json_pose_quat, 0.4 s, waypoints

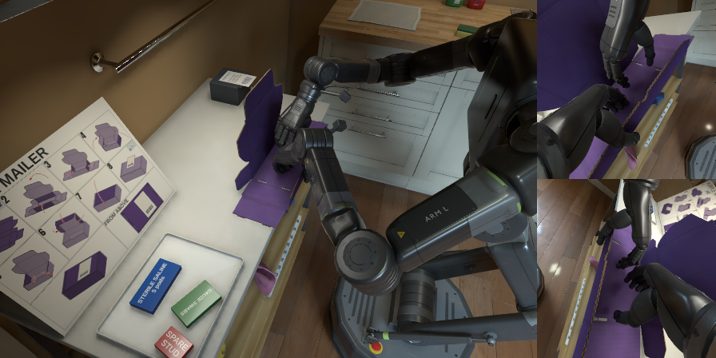R 492 -54 856, 3 -8 -100, 35 93 -7, 58, tips 15 12 124, 22 88 125, 4 82 125, -13 82 121, -27 84 110. L 455 48 841, -14 -14 -98, -85 53 5, 57, tips 15 -10 124, 21 -83 125, 4 -82 124, -12 -82 121, -27 -86 109. Base. Camera 290 770 1539, 23 -67 -70, -94 -35 2
{"right": {"position": [0.492, -0.054, 0.856], "rotation": [0.020, 0.178, 0.983, -0.038], "gripper": 0.058, "thumb": [0.015, 0.012, 0.124], "index": [0.022, 0.088, 0.125], "middle": [0.004, 0.082, 0.125], "ring": [-0.013, 0.082, 0.121], "little": [-0.027, 0.084, 0.110]}, "left": {"position": [0.455, 0.048, 0.841], "rotation": [0.098, 0.483, -0.870, 0.027], "gripper": 0.057, "thumb": [0.015, -0.010, 0.124], "index": [0.021, -0.083, 0.125], "middle": [0.004, -0.082, 0.124], "ring": [-0.012, -0.082, 0.121], "little": [-0.027, -0.086, 0.109]}, "base": [0.000, 0.000, 0.000]}

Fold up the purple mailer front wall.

{"right": {"position": [0.477, -0.154, 0.864], "rotation": [-0.049, 0.218, 0.975, 0.003], "gripper": 0.056, "thumb": [0.015, 0.011, 0.124], "index": [0.021, 0.083, 0.125]}, "left": {"position": [0.452, 0.047, 0.833], "rotation": [0.108, 0.481, -0.870, 0.019], "gripper": 0.061, "middle": [0.005, -0.087, 0.126], "ring": [-0.013, -0.089, 0.122]}}
